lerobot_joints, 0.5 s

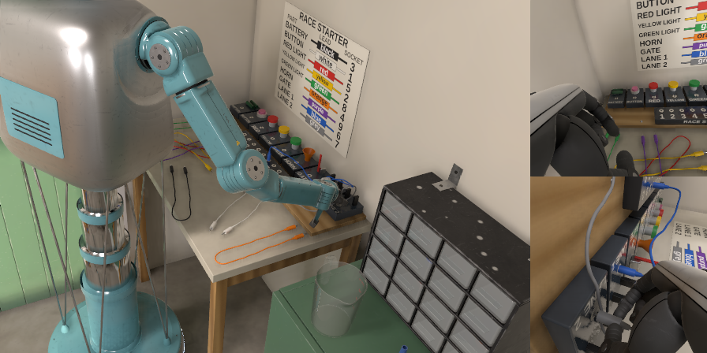R joints -2 36 9 57 121 -29 -162, 434 -564 67, 65 -51 -56, 62 79 0, 1, tips 18 32 106, 19 53 108, 6 44 73. L joints 9 24 -15 135 35 -84 43, 382 113 297, -4 -50 -86, -100 8 -1, 12, tips 17 -28 107, 17 -66 108, 6 -44 74. Torso joints 467. Base. Camera -804 -879 994, 74 35 -58, 48 -87 9
{"right_j1.pos": -2.4, "right_j2.pos": 36.2, "right_j3.pos": 8.7, "right_j4.pos": 57.4, "right_j5.pos": 120.8, "right_j6.pos": -28.6, "right_j7.pos": -162.0, "right_grip.pos": 2, "right_thumb_x.pos": 17.8, "right_thumb_y.pos": 32.1, "right_thumb_z.pos": 106.4, "right_index_x.pos": 18.9, "right_index_y.pos": 53.3, "right_index_z.pos": 108.0, "right_middle_x.pos": 6.1, "right_middle_y.pos": 43.7, "right_middle_z.pos": 72.7, "left_j1.pos": 9.4, "left_j2.pos": 24.1, "left_j3.pos": -15.4, "left_j4.pos": 134.7, "left_j5.pos": 34.9, "left_j6.pos": -83.8, "left_j7.pos": 42.9, "left_grip.pos": 12, "left_thumb_x.pos": 17.2, "left_thumb_y.pos": -28.0, "left_thumb_z.pos": 106.7, "left_index_x.pos": 17.4, "left_index_y.pos": -65.8, "left_index_z.pos": 107.6, "left_middle_x.pos": 6.4, "left_middle_y.pos": -43.7, "left_middle_z.pos": 74.0, "t1.pos": 467.1, "forward.pos": 0.0, "left.pos": 0.0, "turn_left.pos": 0.0}

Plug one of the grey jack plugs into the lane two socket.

{"right_j1.pos": -1.2, "right_j2.pos": 34.9, "right_j3.pos": 9.7, "right_j4.pos": 54.7, "right_j5.pos": 121.0, "right_j6.pos": -30.2, "right_j7.pos": -164.7, "right_grip.pos": 0, "right_thumb_x.pos": 19.8, "right_thumb_y.pos": 49.1, "right_thumb_z.pos": 98.2, "right_index_x.pos": 22.0, "right_index_y.pos": 38.0, "right_index_z.pos": 97.5, "right_middle_x.pos": 6.2, "right_middle_y.pos": 43.8, "right_middle_z.pos": 66.8, "left_j1.pos": 9.6, "left_j2.pos": 24.0, "left_j3.pos": -15.6, "left_j4.pos": 134.6, "left_j5.pos": 34.7, "left_j6.pos": -83.9, "left_j7.pos": 43.0, "left_grip.pos": 13, "left_thumb_x.pos": 17.3, "left_thumb_y.pos": -27.9, "left_thumb_z.pos": 106.7, "left_index_x.pos": 16.9, "left_index_y.pos": -66.4, "left_index_z.pos": 108.1, "left_middle_x.pos": 6.4, "left_middle_y.pos": -44.3, "left_middle_z.pos": 74.4, "t1.pos": 467.1, "forward.pos": 0.0, "left.pos": 0.1, "turn_left.pos": 0.0}
